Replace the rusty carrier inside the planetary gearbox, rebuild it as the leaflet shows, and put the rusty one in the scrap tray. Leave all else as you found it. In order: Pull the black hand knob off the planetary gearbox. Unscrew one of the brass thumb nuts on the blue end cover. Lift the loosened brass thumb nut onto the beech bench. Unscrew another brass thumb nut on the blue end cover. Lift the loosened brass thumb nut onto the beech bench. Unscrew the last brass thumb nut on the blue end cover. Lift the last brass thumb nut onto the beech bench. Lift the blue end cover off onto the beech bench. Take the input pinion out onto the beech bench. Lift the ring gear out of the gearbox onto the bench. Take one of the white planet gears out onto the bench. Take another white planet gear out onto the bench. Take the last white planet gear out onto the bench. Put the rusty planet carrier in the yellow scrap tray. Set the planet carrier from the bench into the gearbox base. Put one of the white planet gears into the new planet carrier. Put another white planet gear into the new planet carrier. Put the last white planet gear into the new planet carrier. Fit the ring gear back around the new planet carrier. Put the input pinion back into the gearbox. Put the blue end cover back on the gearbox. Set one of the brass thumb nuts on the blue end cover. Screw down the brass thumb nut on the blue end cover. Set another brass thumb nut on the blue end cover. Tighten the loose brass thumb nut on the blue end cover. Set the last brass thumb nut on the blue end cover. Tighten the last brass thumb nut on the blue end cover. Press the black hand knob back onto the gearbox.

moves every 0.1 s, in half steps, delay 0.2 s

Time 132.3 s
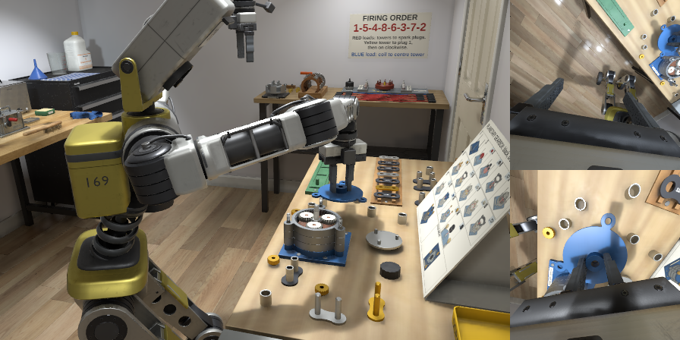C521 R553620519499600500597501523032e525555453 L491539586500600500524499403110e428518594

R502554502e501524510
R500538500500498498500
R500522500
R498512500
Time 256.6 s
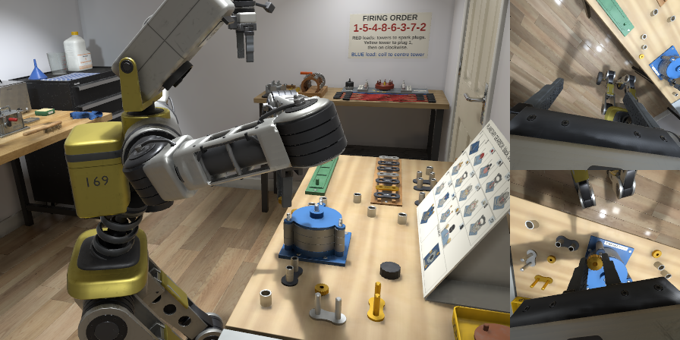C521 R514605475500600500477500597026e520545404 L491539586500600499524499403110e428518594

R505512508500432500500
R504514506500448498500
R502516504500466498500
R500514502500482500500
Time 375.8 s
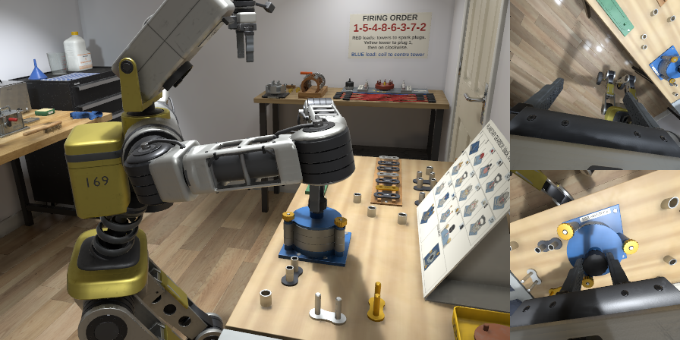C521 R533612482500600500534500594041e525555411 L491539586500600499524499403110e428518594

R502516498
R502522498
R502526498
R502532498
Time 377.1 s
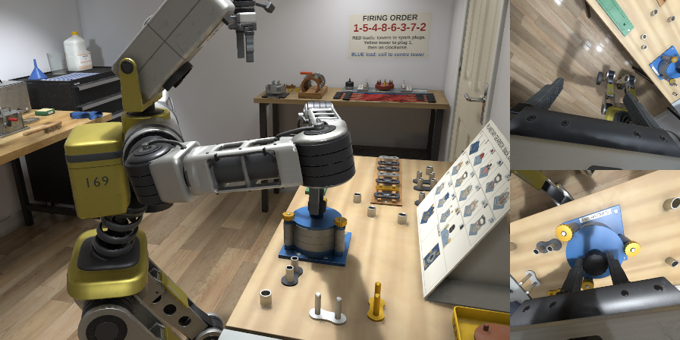C521 R533613483500600500534500594041e525556411 L491539586500600499524499403110e428518594

R502496500500500500519
hold
hold
hold
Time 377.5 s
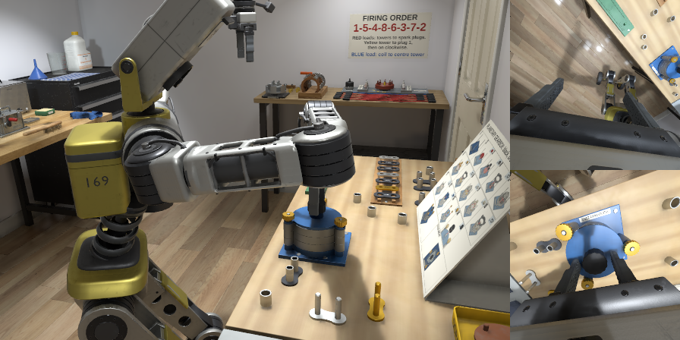C521 R533612482500600500534500594060e525556411 L491539586500600499524499403110e428518594

R498494500
R498478500
R500458500
R500442502e494468506
R496434506e493462511
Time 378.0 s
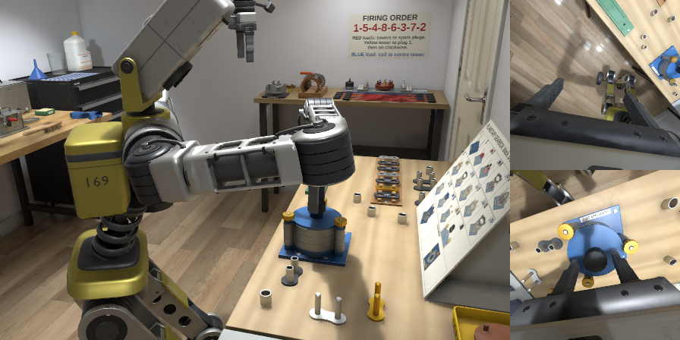C521 R533611482500600500534500594060e525555411 L491539586500600499524499403110e428518594

R493434513
R489438519
R488444525
R484452529
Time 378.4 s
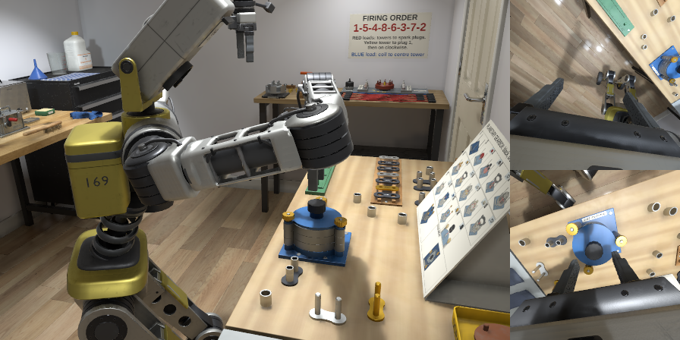C521 R532598483500600500534500594060e524548412 L491539586500600499524499403110e428518594

R481460534
R483466533
R484474531
R488484521
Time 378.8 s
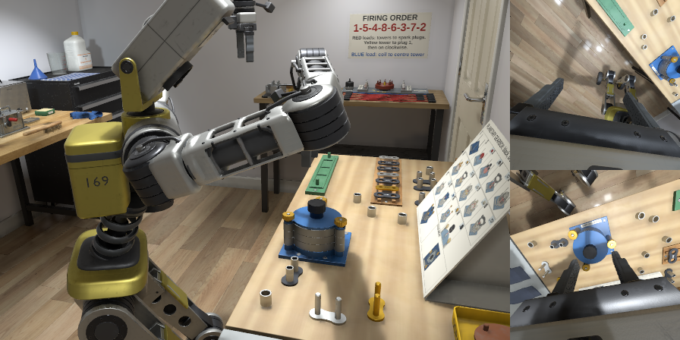C521 R528585490500600500534500594060e523542419 L491539586500600499524499403110e428518594

R495494508
R500500502
hold
R500500500
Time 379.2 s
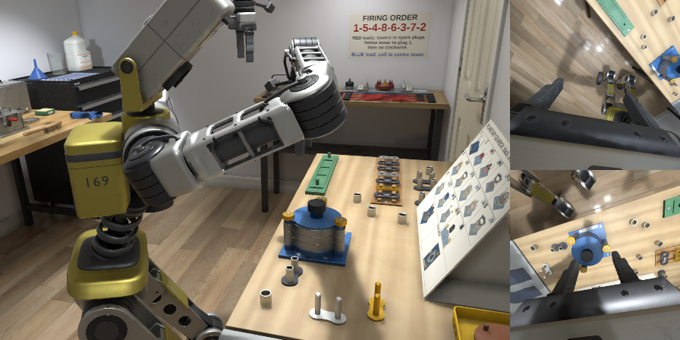C521 R526581495500600500534500594060e523540424 L491539586500600499524499403110e428518594

hold
hold
hold
hold
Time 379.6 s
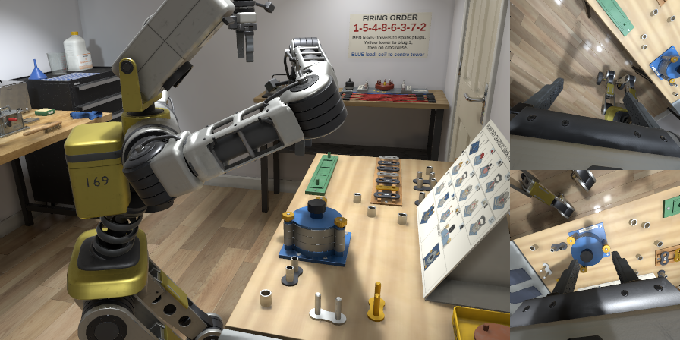C521 R526581495500600500534500594060e523540424 L491539586500600499524499403110e428518594

hold
hold
hold
hold
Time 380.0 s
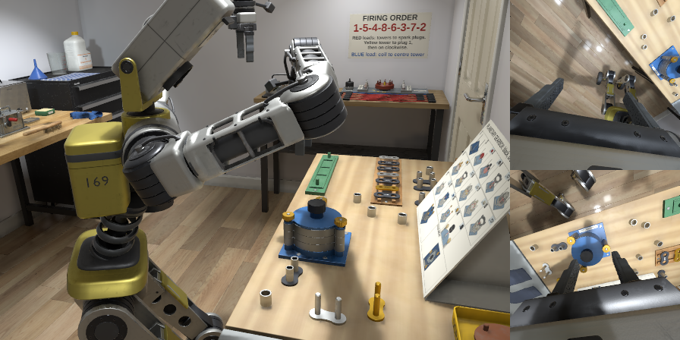C521 R526581495500600500534500594060e523540424 L491539586500600499524499403110e428518594

done
